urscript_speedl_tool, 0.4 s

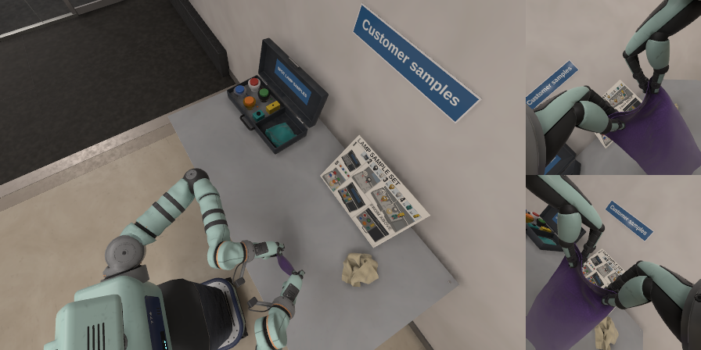R 85 872 70, 16 90 41, 60 -42 68, 0, tips 12 31 106, 17 43 106, 2 43 106. L 38 870 136, 44 90 2, -85 42 -32, 0, tips 13 -31 106, 17 -42 105, 5 -43 107. Base. Camera 1207, -1 90 44, 100 2 0

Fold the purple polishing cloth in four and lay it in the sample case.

speedl(in_tool([0.002, 0.007, -0.008, 0.00, 0.00, 0.00]), a=5) # right
rq_move(253) # right
set_thumb([0.000, 0.000, 0.000]) # right
set_index([0.000, 0.000, 0.000]) # right
set_middle([0.000, 0.000, 0.000]) # right
speedl(in_tool([0.000, -0.004, -0.009, 0.00, 0.00, 0.00]), a=5) # left
rq_move(255) # left
set_thumb([0.000, 0.000, 0.000]) # left
set_index([0.000, 0.000, 0.000]) # left
set_middle([0.000, 0.000, 0.000]) # left
set_base([0.000, 0.000, 0.000])
